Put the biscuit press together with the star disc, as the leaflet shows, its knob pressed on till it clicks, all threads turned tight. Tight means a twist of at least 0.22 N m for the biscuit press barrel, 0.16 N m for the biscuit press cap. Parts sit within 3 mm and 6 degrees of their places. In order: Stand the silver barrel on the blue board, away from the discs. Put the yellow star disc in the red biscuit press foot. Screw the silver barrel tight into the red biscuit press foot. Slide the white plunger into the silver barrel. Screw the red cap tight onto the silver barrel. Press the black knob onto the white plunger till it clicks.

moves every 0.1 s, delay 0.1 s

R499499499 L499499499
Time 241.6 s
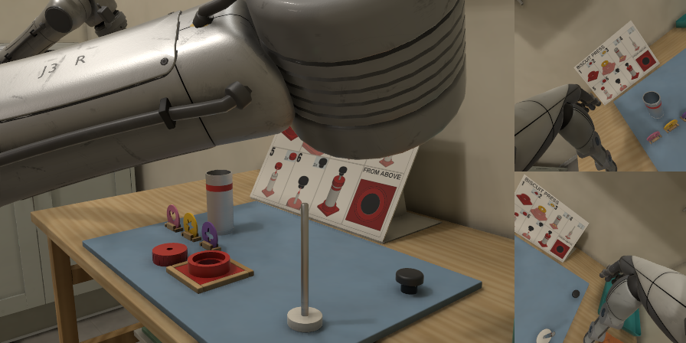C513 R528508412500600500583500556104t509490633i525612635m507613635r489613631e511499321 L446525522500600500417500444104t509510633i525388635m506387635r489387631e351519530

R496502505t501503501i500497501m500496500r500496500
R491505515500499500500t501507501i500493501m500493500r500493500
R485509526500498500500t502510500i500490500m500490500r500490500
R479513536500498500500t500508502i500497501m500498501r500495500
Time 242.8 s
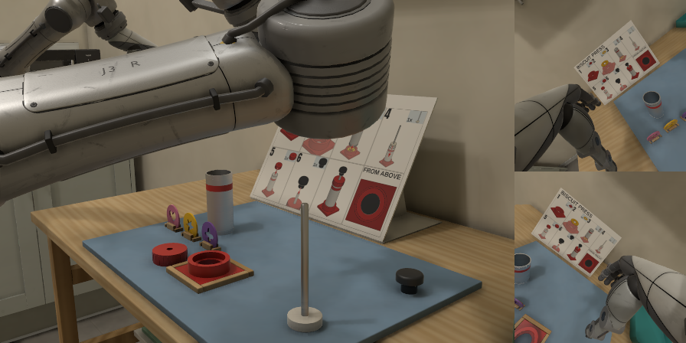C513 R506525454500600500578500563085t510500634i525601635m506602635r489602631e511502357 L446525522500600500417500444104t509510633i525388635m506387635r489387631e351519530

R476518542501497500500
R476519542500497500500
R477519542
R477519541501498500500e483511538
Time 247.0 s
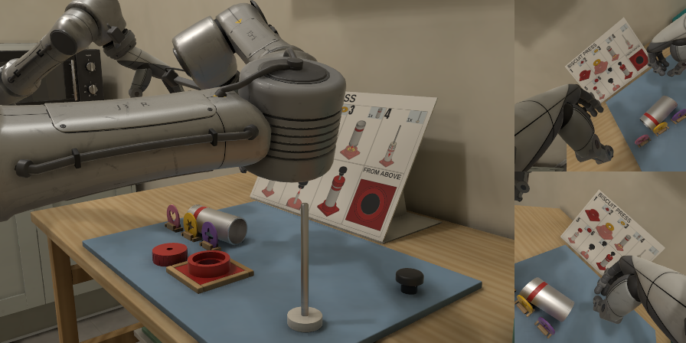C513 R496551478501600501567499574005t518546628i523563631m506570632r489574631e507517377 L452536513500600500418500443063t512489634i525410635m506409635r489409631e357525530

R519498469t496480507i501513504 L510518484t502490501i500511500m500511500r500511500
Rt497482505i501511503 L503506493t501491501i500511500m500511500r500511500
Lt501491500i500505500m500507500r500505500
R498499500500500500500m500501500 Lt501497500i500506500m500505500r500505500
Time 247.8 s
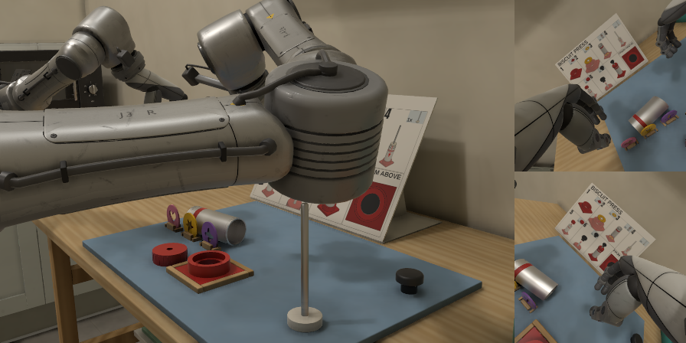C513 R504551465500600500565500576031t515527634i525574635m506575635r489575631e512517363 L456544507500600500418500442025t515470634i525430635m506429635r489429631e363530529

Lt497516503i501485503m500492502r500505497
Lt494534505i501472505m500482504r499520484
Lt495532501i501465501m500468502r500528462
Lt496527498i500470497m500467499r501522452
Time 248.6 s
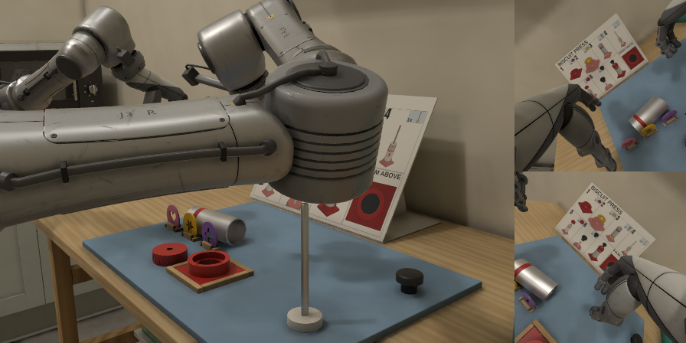C513 R504551465500600500565500576031t515527634i525574635m506575635r489575631e512517363 L456544507500600500418500442103t509508634i525388635m506390636r489457577e363530529

R501496493t499496500i500504500m500503500r500504500 L502501497498499500500t500498501i500503501m500504500
R503492482t499493500i500507500m500507500r500507500 L506504496495498499500t501494501i500507501m500508500
R506486469500501500500t498490500i500510500m500510500r500510500 L510509493492497498500t502490501i500510501m500511500
R508481458500502500500t498489500i500511500m500511500r500511500 L514513491488496497500t502491500i500510499m500511499
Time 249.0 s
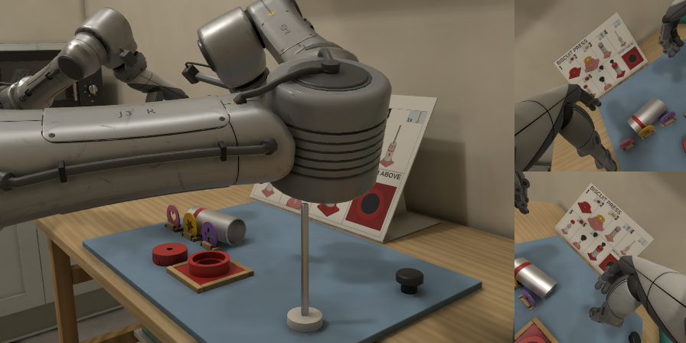C513 R505549462500600500565500576038t514524634i525578635m507578635r489579631e512517360 L457545506500600496419498441101t509508634i525391636m506391636r489457572e364531529

R509478452500502500500t498489500i500511500m500511500r500511500 L517516490485495497500i500509499m500511500
R509477449500502500500t498489500i500511500m500511500r500511500 L518518490484495496500i500509500m500511500
R509477448499502500500t498489499i500511500m500511500r500511500 L518519490484494496500t500498498i500505500m500505500
R509476449499502501500t498490499i500510500m500510500r500510500 L518520490485493496500t501494500i500505500m500504500
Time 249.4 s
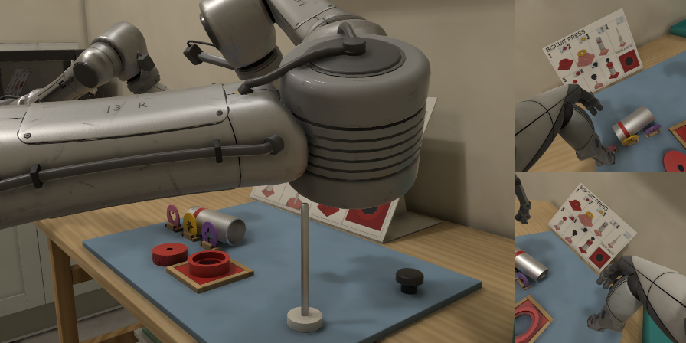C513 R509541443500600501568499574065t512511634i525592635m507592635r489592631e515512342 L465552502506597476423489437077t511498634i525404635m506405635r489457572e367539528

R509477449499502501500 L518521490485493495500t501495500
R509477449499502500500 L518523489485493495500t501495500
R509477451499502500500e492493458 L516524489485493495500t501495500
R508478453499502500500 L515524491487493495500i500503500m500502500r500500499
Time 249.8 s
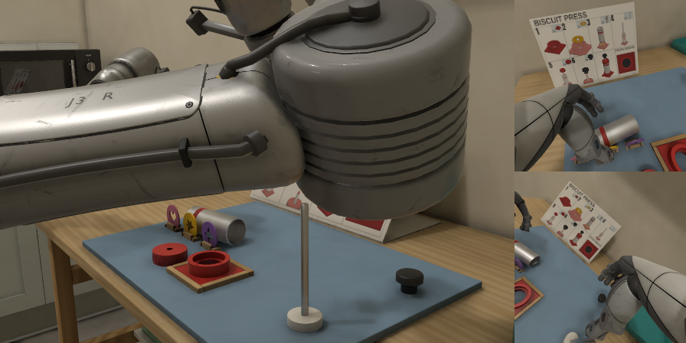C513 R513532422501600501570499572084t511501633i525601635m507601635r489602632e513507322 L473561497515588455428478434068t512493634i525409635m506409635r489457572e369550525

R507482461499502501500 L512523493490494496500t501487500i500507500m500507499r500500497
R505486471 L507519495493496497500t500497500i500501500m500501500r500500499
R503491483 L503513498496497498500t500502500i500498500m500498500r500500501
R500496493 L500506499
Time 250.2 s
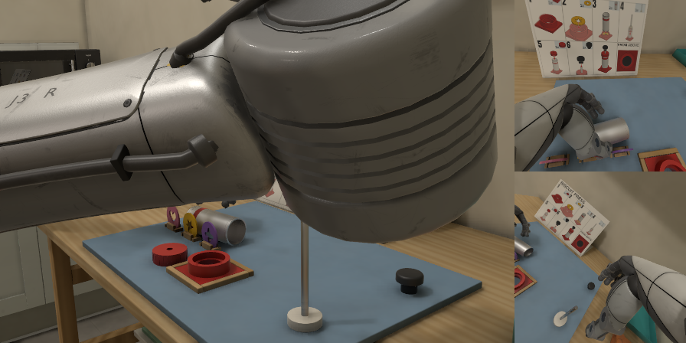C513 R516524405500600500571500570084t510501633i525601635m507601635r489602632e509505307 L479570493523579443433471432053t513483634i525413635m506414635r489456570e369561521

hold
Lt500501500
hold
R499499499
hold
R498499500 L498498500
hold
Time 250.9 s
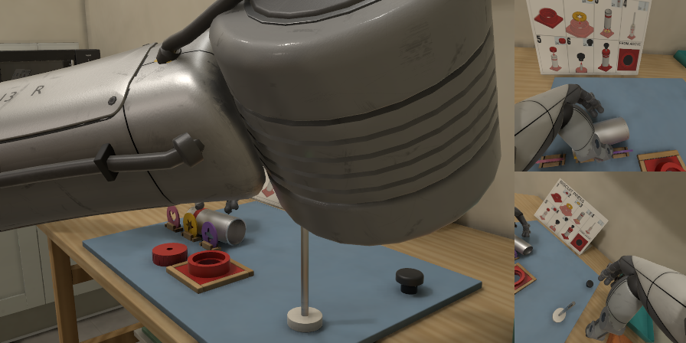C513 R516523403500600500571500570084t510501633i525601635m507601635r489602632e508504305 L479572493525578443433471431063t512489634i525410635m506410635r489456572e369563520

hold
R499500500
hold
Li500499500
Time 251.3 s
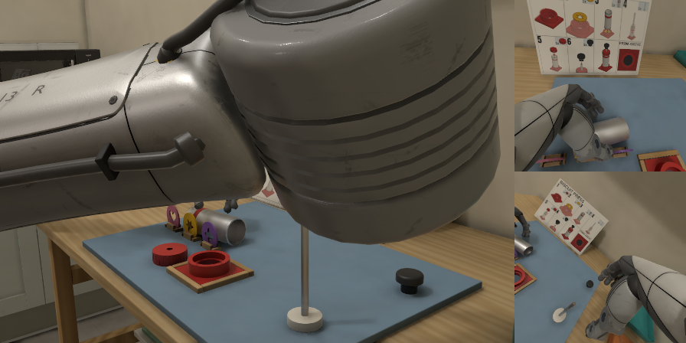C513 R516523404500600500571500570084t510501633i525601635m507601635r489602632e508504306 L479572493525578443433471431063t512489634i525410635m506410635r489456572e369562520

Lt500502501i500496501m500498501r500500501
Lt498509501i500489501m500493501r500501514
Lt497516500i500485500m500485500r499490540
Lt497518498i499486499m500482499r498451557
Li500488498m500485499r499433544
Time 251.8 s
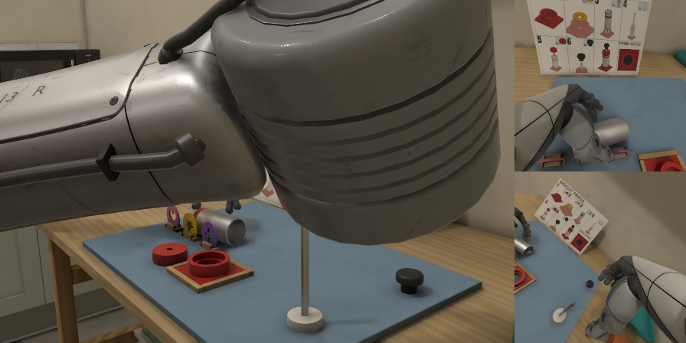C513 R516523404500600500571500570084t510501633i525601635m507601635r489602632e508504306 L479572493525578443433471431081t511498635i525399636m506402636r489458589e369562520

Li500493499r501449519
L499505497r501461504
Lr500479496
Lt501496501i500503501m500501500r500493498
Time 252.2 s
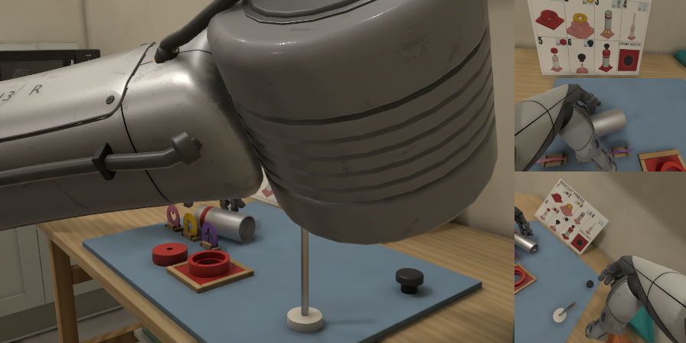C513 R516524404500600500571500570084t510501633i525601635m507601635r489602632e508504306 L479572493525578443433471431104t509510633i525387635m506388635r489394633e369562520

L498499499t501493501i500506501m500505500r500506500
R498498499 L498500499501501499500t502490501i500509501m500508500r500515501
L499500499502501499500t502489500i500510500m500511500r500514501
L500501499503500499500t502489500i500510499m500511500r500512500
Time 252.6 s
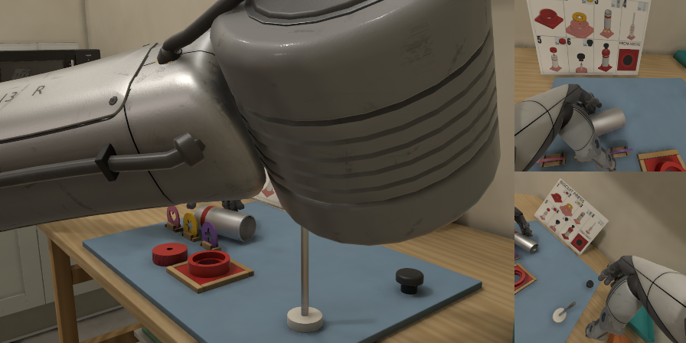C513 R516523404500600500571500570084t510501633i525601635m507601635r489602632e508504306 L479572493525578443433471432093t510503634i525394636m506392635r489393631e368563520

L500502499504500499500t502490500i500510499m500511500r500511500
L499502499504500499500t501495500i500510500m500511500r500499500
L498504499503500499500t501495500i500504500m500505500
L499506499t500498500i500502500m500501500r499500500
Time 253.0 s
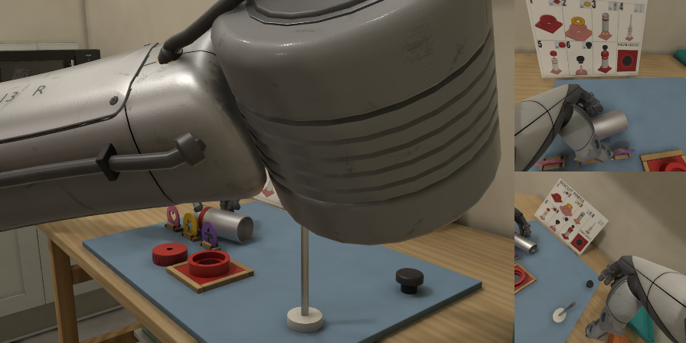C513 R516523404500600500571500570084t510501633i525601635m507601635r489602632e508504306 L479573493526581447432476430068t512491634i525407635m506406635r489405631e368563520

L499508499t500493500i500503500m500501500r500501500
L499510498t500494500r500501500
L499509499500500500500t500494500i500504500m500504500r500501500
L499508500t500503500i500499500r500507500
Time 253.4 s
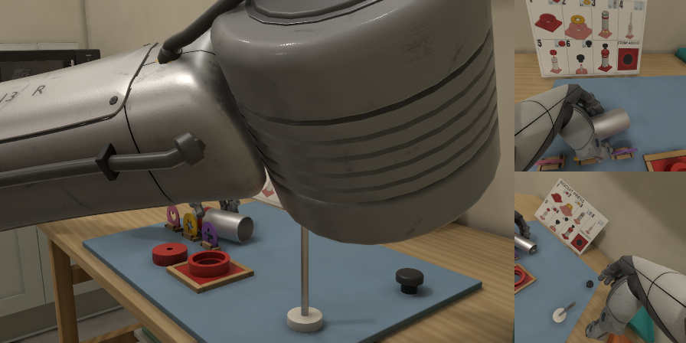C513 R516523404500600500571500570084t510501633i525601635m507601635r489602632e508504306 L479576493526581448432477430060t513485634i525411635m507407635r489403631e368565519

L499506500
L499505499i500498500
hold
hold
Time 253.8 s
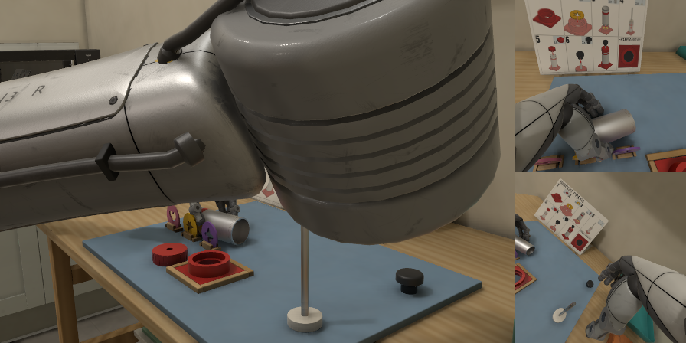C513 R516523404500600500571500570084t510501633i525601635m507601635r489602632e508504306 L479579493526582448432478430061t512487634i525410635m507410635r489409631e367567519

hold
Lt500497500i500503500m500502500r500503500
Lt501494500i500506500m500506500r500506500
Lt501491500i500509500m500509500r500509500
Lt502489500i500511500m500511500r500511500
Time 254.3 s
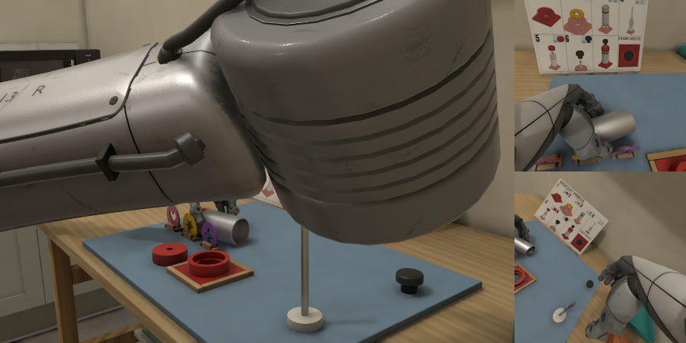C513 R516523404500600500571500570084t510501633i525601635m507601635r489602632e508504306 L479579493526582448432478430054t513484634i525414635m507414635r489414631e367567519

Lt500499500i500501500m499500500r500506500
Lt500494499i499502499m500500499r500501500
Lt501485497i499505499m500501499r500502499
Lt501479496i499510498m500505499r500504499
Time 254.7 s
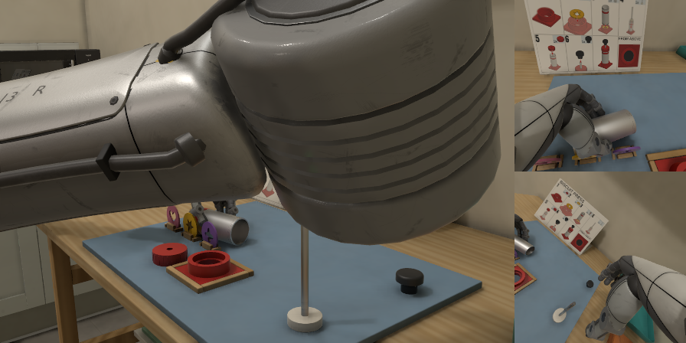C513 R516523404500600500571500570084t510501633i525601635m507601635r489602632e508504306 L479579493526582448432478430047t513481634i525419635m507417635r489418632e367567519

Lt501482496
Lt501480496i499513498m500508499
Lt501480496
Lt501480496
Lt501479496
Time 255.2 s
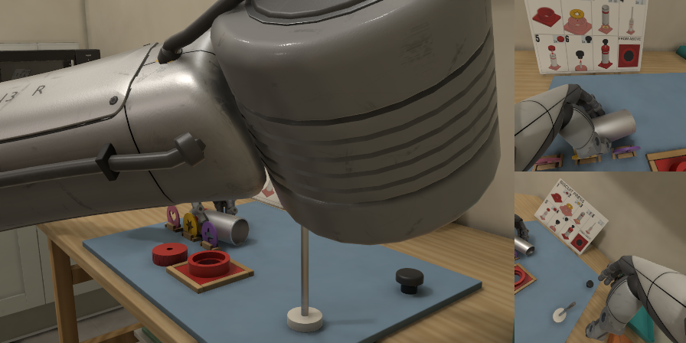C513 R516523404500600500571500570084t510501633i525601635m507601635r489602632e508504306 L479579493526581448432478430044t514479634i525420635m507418635r489419631e367567519

L499499500t501479496i499511498
L500497500t501479496
L501494501t501479496
L502490501t501479495
L502487502t501479495
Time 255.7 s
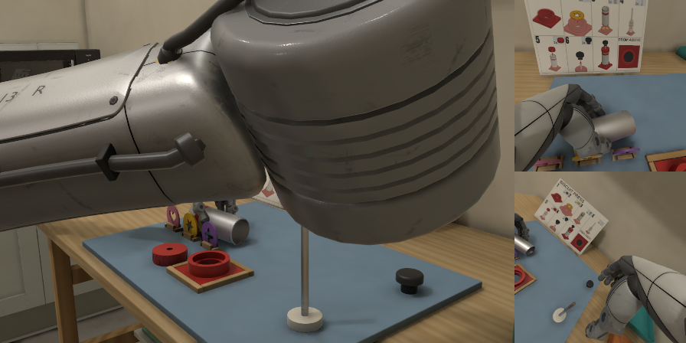C513 R516523404500600500571500570084t510501633i525601635m507601635r489602632e508504306 L480578493526582448432477430043t514479634i525421635m507418635r489419631e367566519

L502485502t501479495
L501487501t501479495
L500492500t501479495
Lt501479495
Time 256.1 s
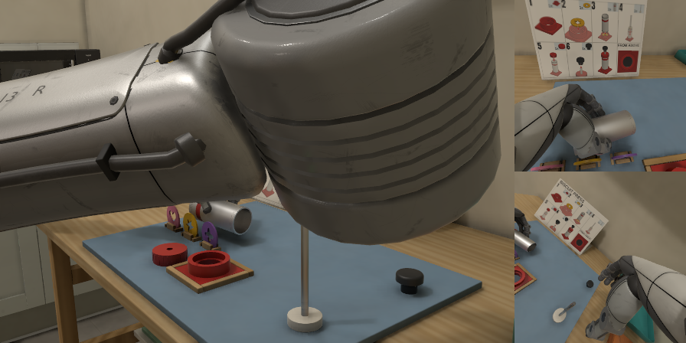C513 R516523404500600500571500570084t510501633i525601635m507601635r489602632e508504306 L481573494526582448432477430043t514479634i525421635m507418635r489419631e369563520

Lt501479495
L499499500t501479495
Lt501479495
Lt500479495
L501493499501502501500t500479495
L503486497503504502500t500479495
L510481493509509506500t500479495
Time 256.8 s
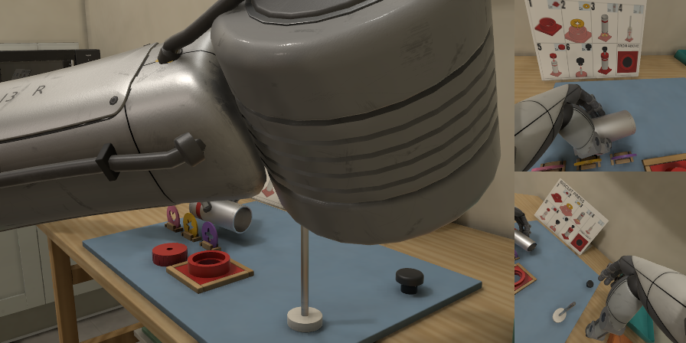C513 R516523404500600500571500570084t510501633i525601635m507601635r489602632e508504306 L481572494525582448432477431043t514479634i525421635m507418635r489419631e370562520

L517480488515516510500t500479495
L523481484520521512500t500479495m499507498
L524484482523522512500t500479495
L524487480525523511500t500479495
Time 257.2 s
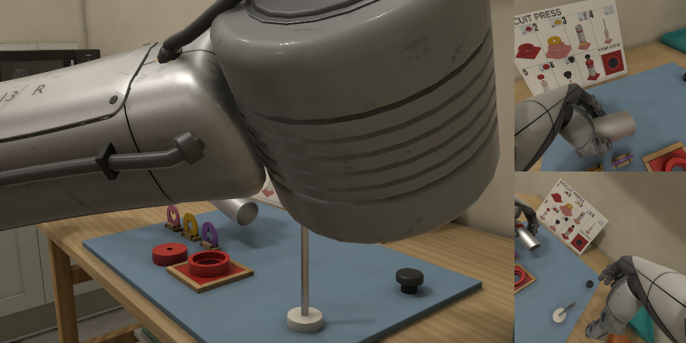C513 R516523404500600499571500570084t510501633i525601635m507601635r489602632e508504306 L487565490504593463421481442043t514479634i525421635m507418635r489419631e386549520

L524490479525523509500t500479495
L523493479526523507500t500479495i500510498
L522496479526523505500t500479495
L521497479527522503500t500479495
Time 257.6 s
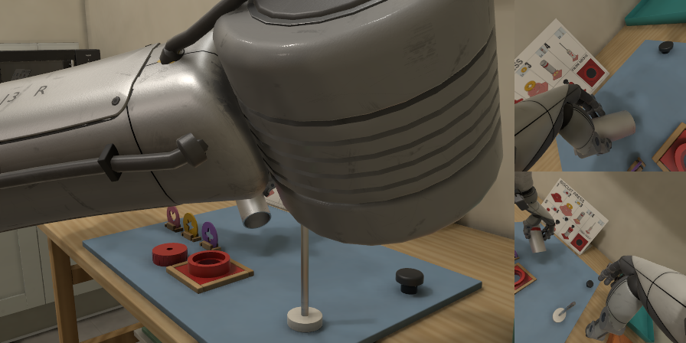C513 R516523404500600500571500570084t510501633i525601635m507601635r489602632e508504306 L497562483484599502407485466043t514479634i525421635m506418635r489419631e406536513

L521499480527522502500t500479495
L520501480527521500500t500479495
L519503481527521498500t500479495e520490483
L518506481526520496500t499479495e515494486
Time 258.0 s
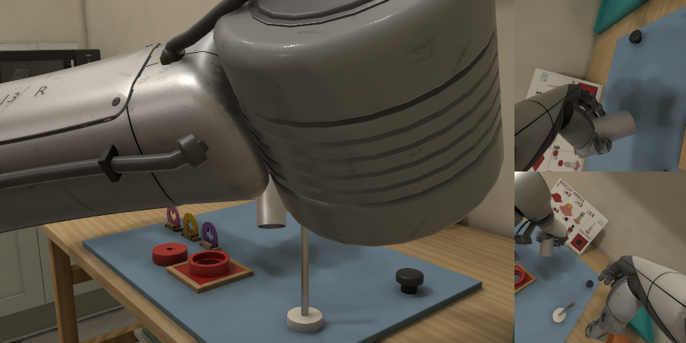C513 R516523403500600500571500570084t510501633i525601635m507601635r489602632e508504306 L507561476488588546401490493043t514479634i525421635m506418635r489419631e418529505

L517509482525520494500t499479495
L514513486521517494500t499479495
L510516490515513495500t499479495
L505516494509507497500t499479495
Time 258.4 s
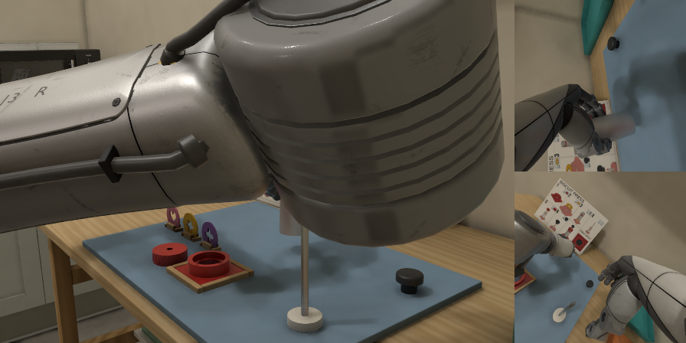C513 R516523403500600500571500570084t510501633i525601635m507601635r489602632e508504306 L516564470510565575402495518043t514479634i525421635m506418635r489419631e423528499

L501513498503503498500t499479495
L499508500t499479495
L498504501t499479495
L498501500t499479495
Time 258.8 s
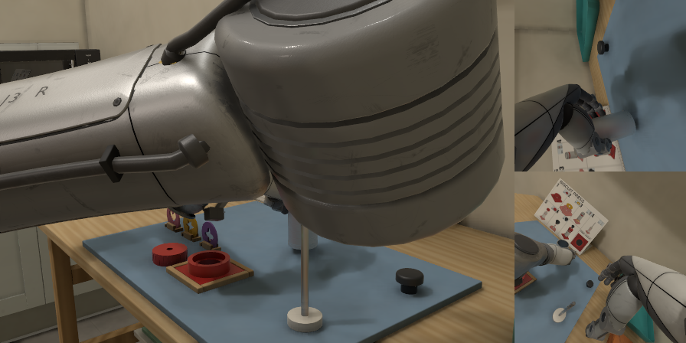C513 R516523404500600500571500570084t510501633i525601635m507601635r489602632e508504306 L518570469517559579403496524043t514479634i525421635m506418635r489419631e424531499

Lt499479495
Lt499479495
Lt499479495
Lt499479495m501508498
Lt499479495
L498499501t499479495
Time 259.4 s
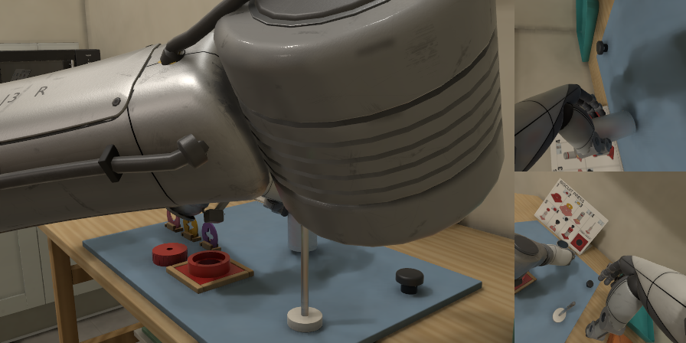C513 R516523403500600500571500570084t510501633i525601635m507601635r489602632e508504306 L518570469517559579403496524043t514479634i525421635m506418635r489419631e424532499

Lt499479495
Lt499479495i498510498
Lt499479495
Lt499479495
Lt499479495
Lt498482496i499508498m499507498
L499501500t498484497i499507499m499506498r500503500
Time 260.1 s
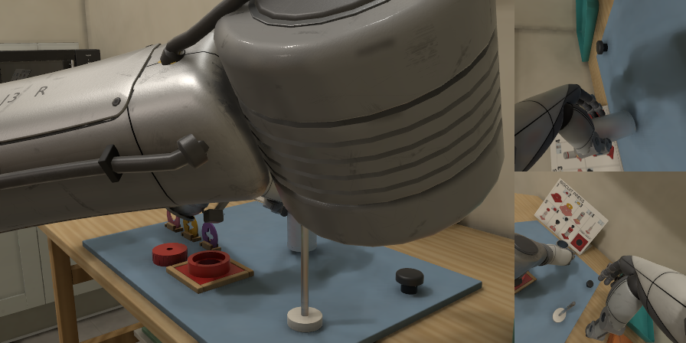C513 R516523404500600500571500570084t510501633i525601635m507601635r489602632e508504306 L517571469517559579403496524043t514479634i525421635m507418635r489419631e423532499

L499503500t498486497i500506499
L498504500t498487497
L498503500t498487498m500505499
Lt497488498i499505499
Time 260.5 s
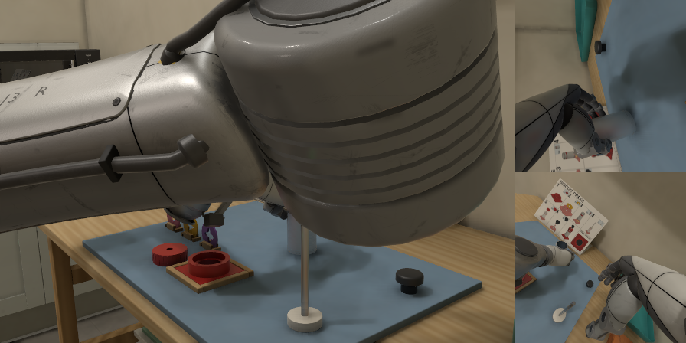C513 R516523404500600500571500570084t510501633i525601635m507601635r489602632e508504306 L517572469517559579403496524044t514480634i525421635m506418635r489419632e423533499

Lt497488498
Lt497488498
Lt497488498i500504500
Lt498493499i500502500m500503499r500502500
L499498500t500499500i500501500m500501500r500501500
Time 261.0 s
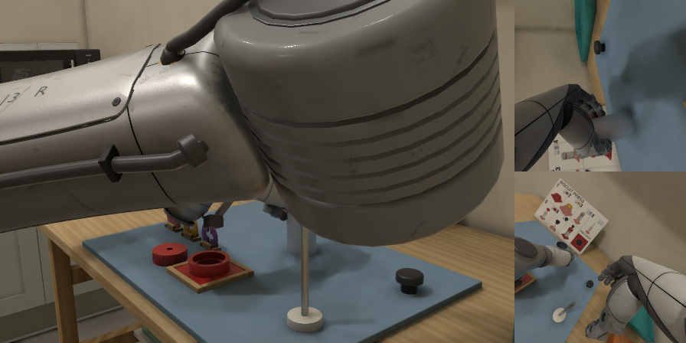C513 R516523404500600500571500570084t510501633i525601635m507601635r489602632e508504306 L517573469517559579403496524044t514480634i525421635m506418635r489419632e423533499

Lt500501500i500500499m500499500r500499500
Li500499500
L498498500t500501500i500498500m500498500r500498500
hold
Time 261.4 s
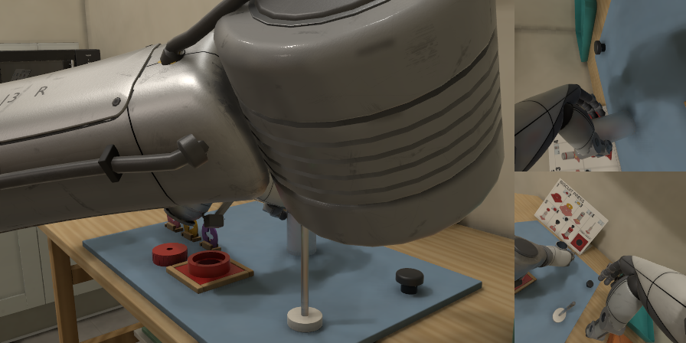C513 R516523403500600500571500570084t510501633i525601635m507601635r489602632e508504306 L517572469517559579403496524047t513482634i525420635m506417635r489418632e423533499

L498497499t499504500i500496500m500496500r500496500
L498495497t499506500i500492500m500493500r500492500
L497491493t499509500i500489500m500490500r500489500
L496485487t499509500i500489500m500491500r500490499e507489494
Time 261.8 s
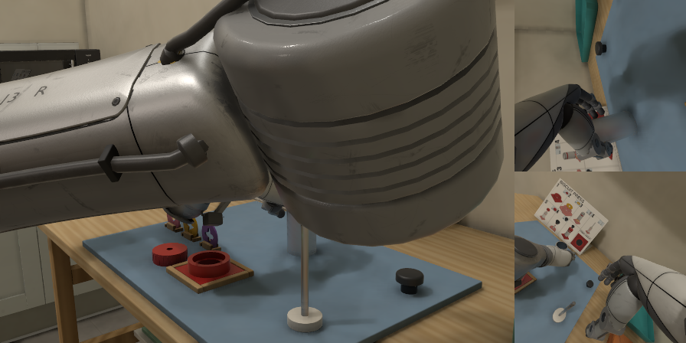C513 R516523404500600500571500570084t510501633i525601635m507601635r489602632e508504306 L517571468517559579403496524058t512487634i525414635m506412635r489412632e424533498

L495480482e509486492
L495477480e510489490
L495480483t500501500r500499500
L497488492
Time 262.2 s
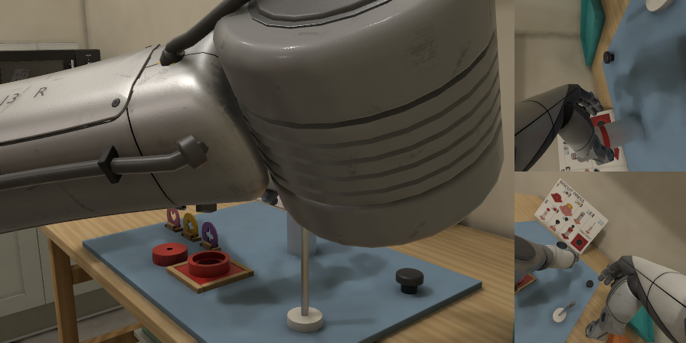C513 R516523403500600500571500570084t510501633i525601635m507601635r489602632e508504306 L516563460517559579403496524073t511494634i525405635m506404635r489404631e427528496

L498496498
hold
hold
L499485500t500498500i500504500m500503500r500503500
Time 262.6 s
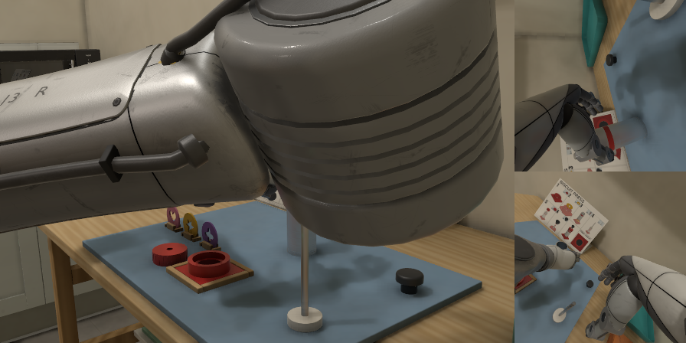C513 R516523404500600500571500570084t510501633i525601635m507601635r489602632e508504306 L515561459517559579403496524073t511494634i525405635m506404635r489403631e428527495

L496471502499498500500t501495500i500507500m500506500r500507500
L483466512491491501500t501492500i500510500m500509500r500510500
Re501502501 L469470524482482502500t502490500i500511500m500511500r500511500e485490518
L458481533476476501500t502490500i500511500m500511500r500511500e476502525
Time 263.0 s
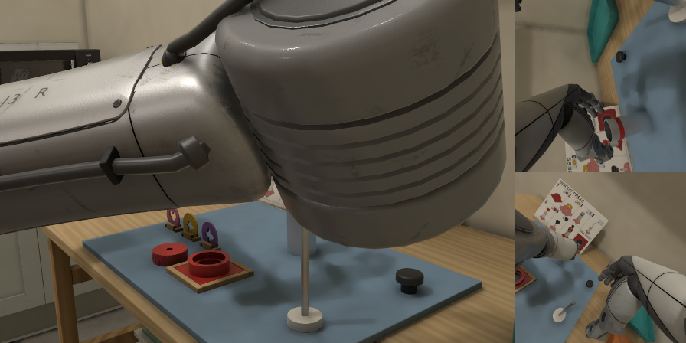C513 R516523403500600500571500570084t510501633i525601635m507601635r489602632e508504306 L511551462510566574401497516060t512488634i525413635m506412635r489412631e427523496

Re501502502 L451493538473473499500t502490500i500511500m500511500r500511500e466504532
L448504540472472496500t502490500i500511500m500511500r500511500e453494540
L448509539472472494500t502490500i500505500m500505500r500505500e447498540
L448514538473473492500t501491500i500504500m500505500r500505500e441514537
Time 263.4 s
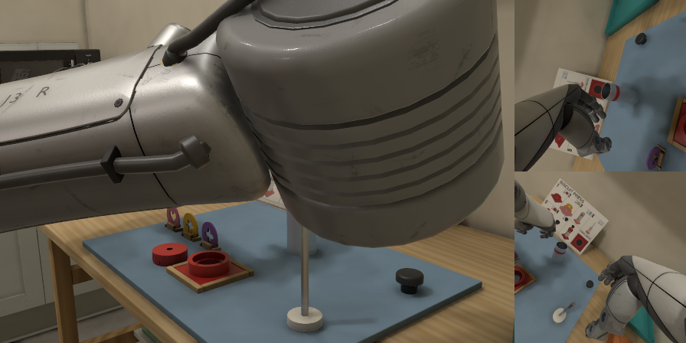C513 R516523404500600500571500570084t510501633i525601635m507601635r489602632e508504306 L490550477490590543402500479033t514476634i525427635m506426635r489425631e412521510

L450521537476474490500t500499500m500502500r500503500
L455528534479477490500t500496499i499506499m500504499
L462532527483481490500t500499500i500501500m500502500
L474531517490487493500t500498500m500501500
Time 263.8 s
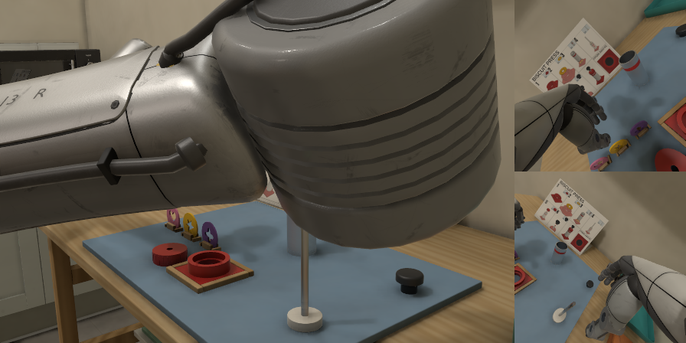C513 R516523404500600500571500570084t510501633i525601635m507601635r489602632e508505306 L471560490496600507415500447024t515470634i525431635m506429635r489429631e385531524

L487524508496493497500t500494499i500501500m500501500
L495514502t500501500i500499500m501500500
Lt500501500
hold
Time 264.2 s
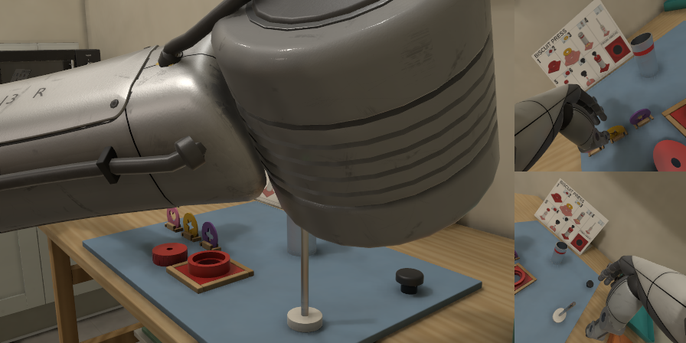C513 R516523404500600500571500570084t510501633i525601635m507601635r489602632e508505306 L466569493500600500421500439021t516468634i525431635m507430635r489429631e373539526

hold
L499499500499500500500m499500500
hold
L500503500t500498500i500503500m500503500r500503500
L502509499t501496500i500504500m500505500r500505500
